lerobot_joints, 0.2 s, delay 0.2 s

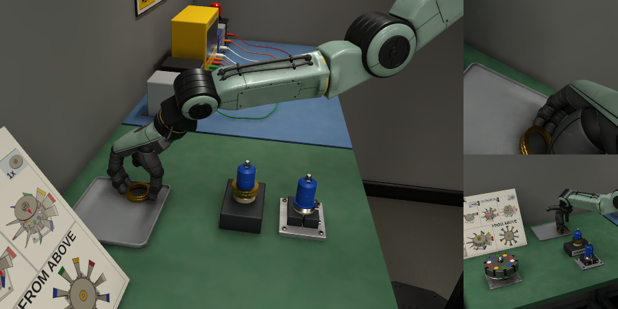R joints -31 44 39 -27 -54 47, 752 339 23, 0 0 -100, 99 -10 0, 46, tips 20 23 148, 31 88 150, 8 88 150, -13 49 72. Torso joints 738. Camera 385 929 517, 24 -83 -51, -95 -31 6
{"j1.pos": -31.3, "j2.pos": 43.6, "j3.pos": 38.6, "j4.pos": -26.7, "j5.pos": -54.3, "j6.pos": 47.4, "grip.pos": 40, "thumb_x.pos": 19.8, "thumb_y.pos": 22.9, "thumb_z.pos": 148.4, "index_x.pos": 30.7, "index_y.pos": 87.7, "index_z.pos": 149.8, "middle_x.pos": 8.2, "middle_y.pos": 87.8, "middle_z.pos": 149.9, "ring_x.pos": -13.2, "ring_y.pos": 48.8, "ring_z.pos": 72.0, "t1.pos": 738.2}

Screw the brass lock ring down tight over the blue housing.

{"j1.pos": -30.3, "j2.pos": 39.5, "j3.pos": 50.8, "j4.pos": -20.4, "j5.pos": -58.8, "j6.pos": 35.9, "grip.pos": 27, "thumb_x.pos": 20.5, "thumb_y.pos": 37.5, "thumb_z.pos": 145.9, "index_x.pos": 29.7, "index_y.pos": 79.7, "index_z.pos": 148.6, "middle_x.pos": 8.1, "middle_y.pos": 80.6, "middle_z.pos": 148.3, "ring_x.pos": -13.3, "ring_y.pos": 50.0, "ring_z.pos": 68.5, "t1.pos": 738.2}
